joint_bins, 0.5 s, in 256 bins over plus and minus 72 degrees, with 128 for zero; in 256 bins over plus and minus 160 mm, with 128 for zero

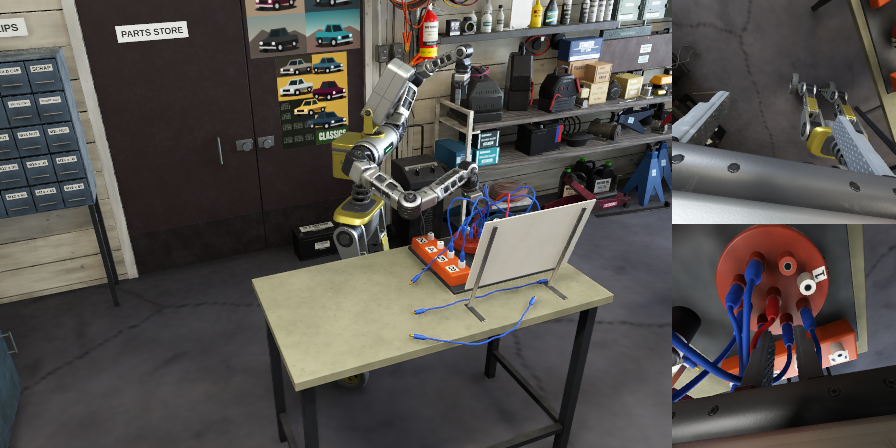R joints 70 24 -64 91 65 -95 24, 511 -71 167, 19 13 -97, -57 82 0, 21. L joints -4 134 34 83 135 -115 19, 326 360 522, 0 0 -100, 0 -100 0, 110. Torso joints 478. Base. Camera 864 -2093 1151, -39 80 -45, 91 42 -4

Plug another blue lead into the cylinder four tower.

141 124 114 116 152 107 129 50 128 128 128 128 128 128 128 255 129 128 128 128
